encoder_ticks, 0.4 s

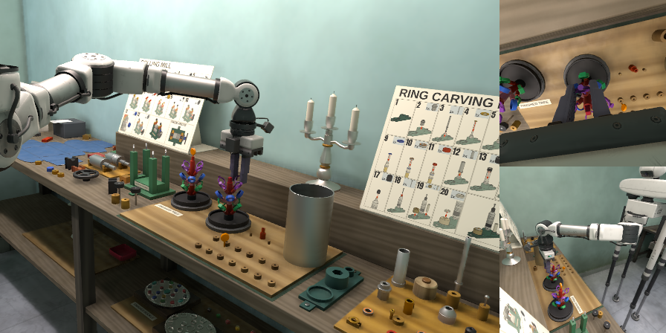R joints -32 103 98 81 78 85 137, 826 -84 135, 1 3 -100, -9 -100 -3, 23. Torso joints 678. Camera -34 -705 461, 80 54 -27, 58 -81 7
1688,3219,3159,2975,2932,3018,3603,23,678

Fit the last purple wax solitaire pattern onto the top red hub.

1656,3224,3152,3032,2962,2970,3578,22,678
